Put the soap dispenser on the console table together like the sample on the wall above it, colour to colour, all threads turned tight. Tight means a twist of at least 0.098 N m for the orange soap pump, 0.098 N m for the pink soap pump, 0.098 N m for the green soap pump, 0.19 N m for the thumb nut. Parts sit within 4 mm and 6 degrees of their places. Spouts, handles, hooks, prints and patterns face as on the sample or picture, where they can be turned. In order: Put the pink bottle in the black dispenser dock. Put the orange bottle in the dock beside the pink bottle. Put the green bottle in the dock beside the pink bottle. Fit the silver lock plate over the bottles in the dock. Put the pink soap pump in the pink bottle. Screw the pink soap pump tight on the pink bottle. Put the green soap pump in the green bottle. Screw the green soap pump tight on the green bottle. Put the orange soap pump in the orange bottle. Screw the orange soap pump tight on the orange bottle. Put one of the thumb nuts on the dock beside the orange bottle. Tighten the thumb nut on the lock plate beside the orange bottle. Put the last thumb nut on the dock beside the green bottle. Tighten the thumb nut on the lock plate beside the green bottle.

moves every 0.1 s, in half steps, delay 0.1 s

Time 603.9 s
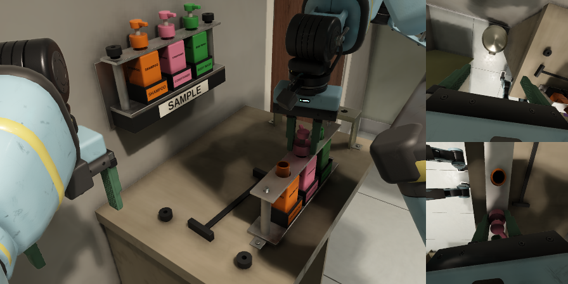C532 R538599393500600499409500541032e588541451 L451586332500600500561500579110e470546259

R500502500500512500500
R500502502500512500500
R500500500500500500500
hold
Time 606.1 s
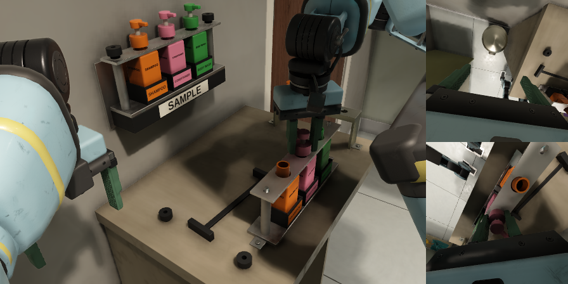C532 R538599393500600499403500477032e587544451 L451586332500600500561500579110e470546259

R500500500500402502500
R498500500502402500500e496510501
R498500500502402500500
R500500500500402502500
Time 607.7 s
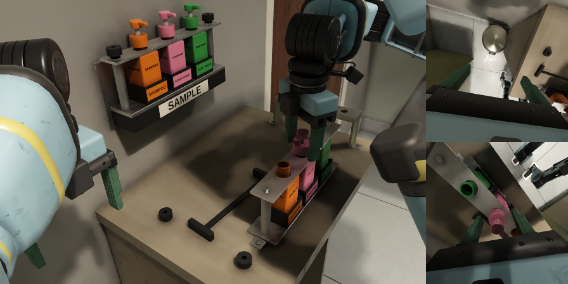C532 R537598393500600499538499408063e585551452 L451586332500600500561500579110e470546259

R500500500500584500500e500488500
R500500500500602500500
R500500500500606500500e504482499
R502500500500608500500
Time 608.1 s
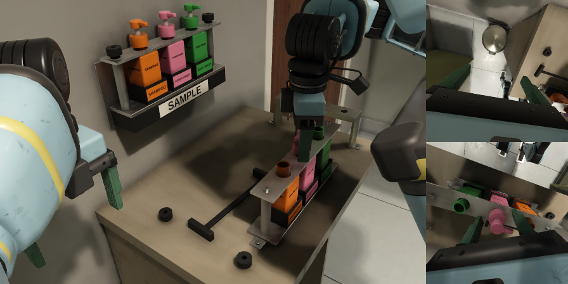C532 R537598393500600500478500402063e586550452 L451586332500600500561500579110e470546259

R500498500500608500500
R500500500498606500500e506480499
R500500500498606500500
R500500500500606500500
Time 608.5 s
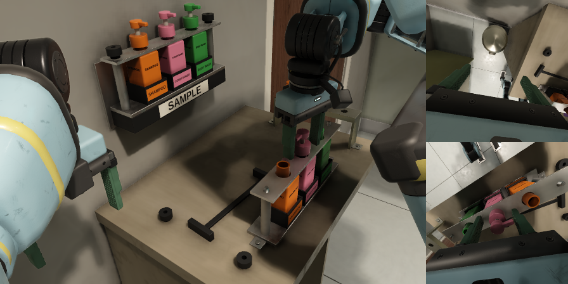C532 R537598393500600499414500449063e586546452 L451586332500600500561500579110e470546259

R500500500500606500500e504486499
R500500500500608500500
R500500500500608500500e505478497
R500500500500606500500
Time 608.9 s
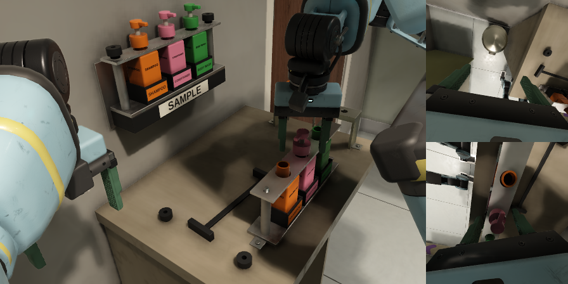C532 R538598393501600499404501527063e587542451 L451586332500600500561500579110e470546259

R500498500500606500500
R500500500500606500500e505478497
R500500500500606500500
R500500500500606500500
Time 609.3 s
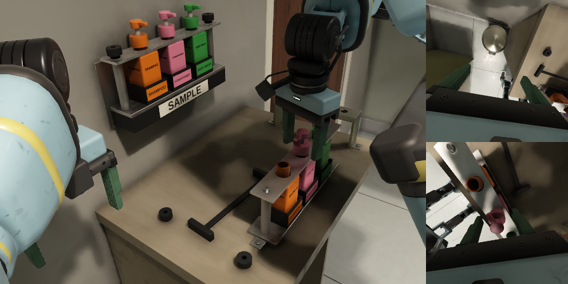C532 R538598393501600499452501588063e588538450 L451586332500600500561500579110e470546259

R500500500500606500500e505478495
R500500500500606500500
R500500500500608500500
R500500500500606500500e504476491
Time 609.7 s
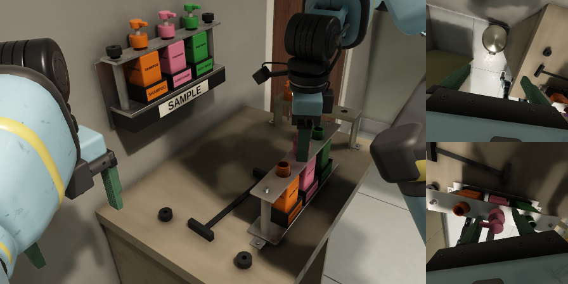C532 R538598393501600499531501595063e589533449 L451586332500600500561500579110e470546259

R500500500500606500500
R500500500500606500500
R500500500500606500487e504474489
R500500500500606500500
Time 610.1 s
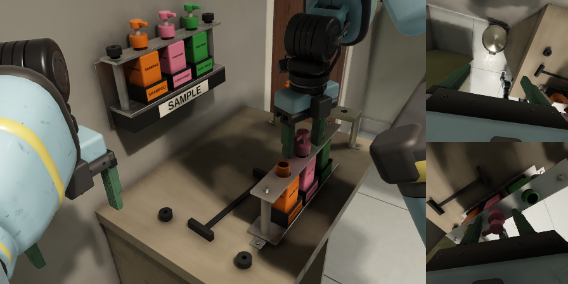C532 R537598393501600499590500544063e590529447 L451586332500600500561500579110e470546259

R500500500500600500500
R500500500500562500500
hold
R500500500500502500500
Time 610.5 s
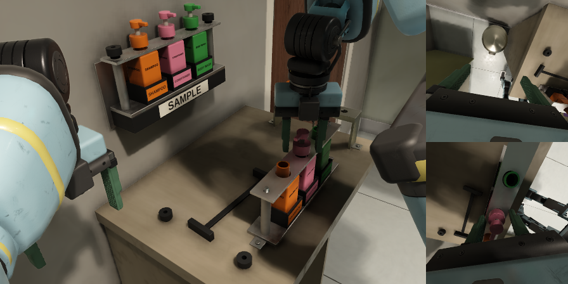C532 R537598393500600499599500488050e590524445 L451586332500600500561500579110e470546259

R500500500500500500478
hold
hold
hold
